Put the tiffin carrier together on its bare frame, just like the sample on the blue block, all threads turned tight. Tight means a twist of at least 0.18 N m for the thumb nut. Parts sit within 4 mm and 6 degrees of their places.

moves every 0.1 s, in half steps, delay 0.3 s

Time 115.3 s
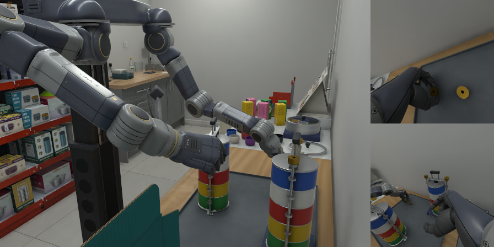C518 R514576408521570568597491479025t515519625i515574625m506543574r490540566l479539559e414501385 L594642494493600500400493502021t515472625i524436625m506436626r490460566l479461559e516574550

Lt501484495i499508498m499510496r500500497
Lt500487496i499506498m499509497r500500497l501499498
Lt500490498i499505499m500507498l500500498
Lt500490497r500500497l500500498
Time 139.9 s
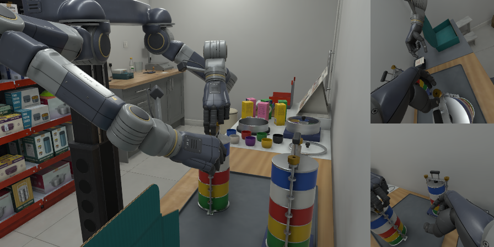C518 R514576409521570568597491480025t515519625i515574625m506543574r490540566l479539559e414501385 L520572458501599512501488599030t515475624i523431625m506431625r490459566l479461560e539552546

L502514506500404500500e481506445
L499512504502416499500e478506444
L499508504502430499500e484498450
L499508502500438500500t500498500i500502500m500502500e520450459
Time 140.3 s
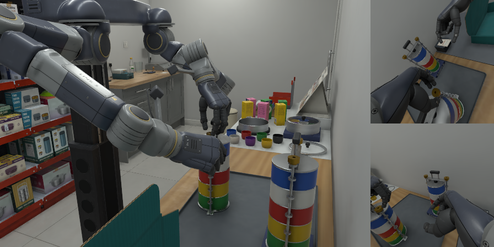C518 R514576408521570568597491480025t515519625i515574625m506543574r490540566l479539559e414501385 L520573459492599508434488575030t515475624i523431625m506431625r490459566l479461560e536555538

L499504504500458500500t500496500i500505500m500505500e532438475
Lt500496500
Lt500496500i500505500m500505500
L499498504500500500500t500501500i500501500m500501500
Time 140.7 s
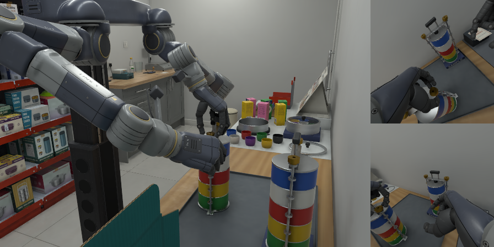C518 R514576408521570568597491479025t515519625i515574625m506543574r490540566l479539559e414501385 L519576458489599503405488527029t515475624i523431625m506431625r490459566l479461560e535551528

Lt501494499i500503499m500503499r500500499l500500499
L497500503t501488497i499505498m500505498r500500497l501500497
Lt501487496i499506498m500506497
Li499507498m500507497r500500497
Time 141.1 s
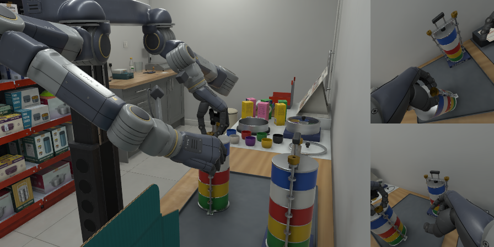C518 R514576409521570568597491480025t515519625i515574625m506543574r490540566l479539559e414501385 L520576459489599502403489520022t515472624i524436626m506435626r490459566l479461560e537547526

Lt501489497r500500497l501499497
L499498502500504500500
L498498501500538500500i499507498r500500497e528468526
L498498501500580500500r500500497l500500498e545458560
L499498504500598500500
